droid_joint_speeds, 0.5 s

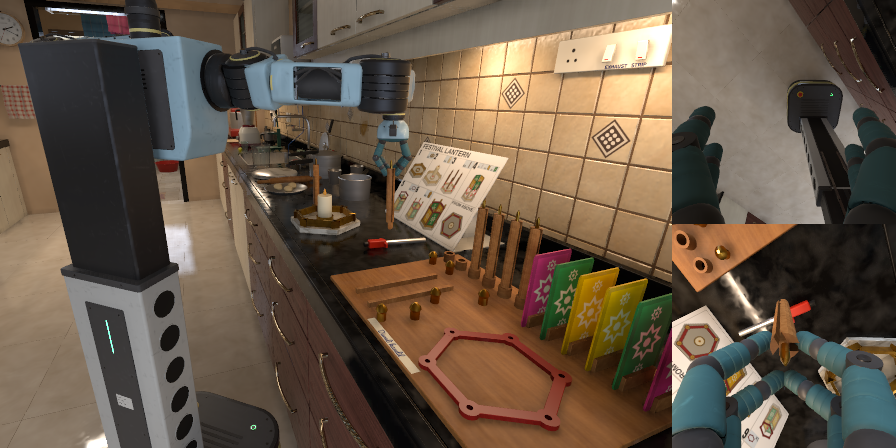R joints 111 97 -108 110 -92 93 91, 370 -476 233, 0 -1 -100, -20 98 -1, 16, tips 19 -16 130, 19 16 131, -19 6 127, -19 -6 126. L joints 128 67 -107 121 112 -98 144, 378 250 359, 0 0 -100, 0 -100 0, 112, tips 19 66 131, 19 -66 131, -19 -66 131, -19 66 131. Torso joints 791. Base. Camera -618 -666 415, 89 32 -32, 34 -94 1

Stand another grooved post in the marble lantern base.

[-0.10, -0.96, -0.05, -0.44, 0.24, -0.25, 0.49, 1.00, 0.000, 0.000, 0.000, 0.000, 0.000, 0.000, 0.000, 0.000, 0.000, 0.000, 0.000, 0.000, 0.00, 0.00, 0.00, 0.00, 0.00, 0.00, 0.00, 0.00, 0.000, 0.000, 0.000, 0.000, 0.000, 0.000, 0.000, 0.000, 0.000, 0.000, 0.000, 0.000, -0.001, 0.000, 0.000, 0.000]
